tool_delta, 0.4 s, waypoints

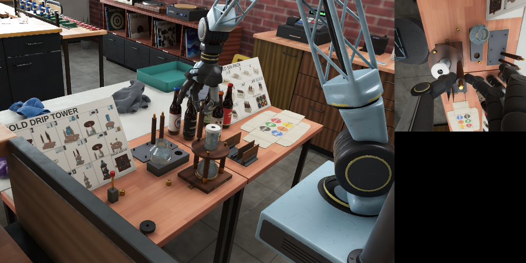R 69 493 1133, -2 100 2, -65 -3 76, 14, tips 0 -19 175, 30 95 176, 0 18 177, -30 102 174. Base. Camera 772, 5 46 89, 99 -10 0

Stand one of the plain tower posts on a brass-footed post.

R500500506500500520486t500518493i500500500m500473487r500506496 B500500500
